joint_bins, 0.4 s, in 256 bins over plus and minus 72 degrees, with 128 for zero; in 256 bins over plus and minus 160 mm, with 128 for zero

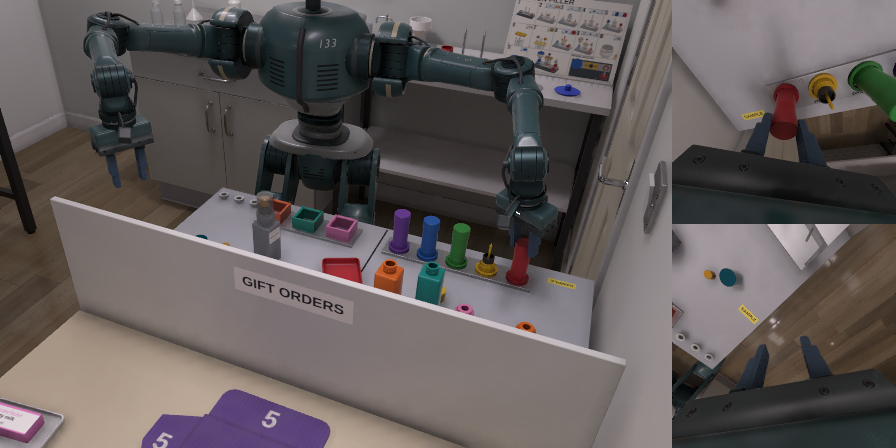R joints 108 41 -106 79 -76 89 -15, 540 -259 171, 0 0 -100, 78 -63 0, 45. L joints 106 63 -120 64 -86 90 -41, 461 559 96, -19 16 -97, -64 -77 0, 34. Torso joints 395. Base. Camera 1509 394 795, -81 -18 -56, -23 97 3

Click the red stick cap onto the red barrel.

128 128 128 129 128 128 128 104 129 128 128 129 127 129 129 110 128 128 128 128
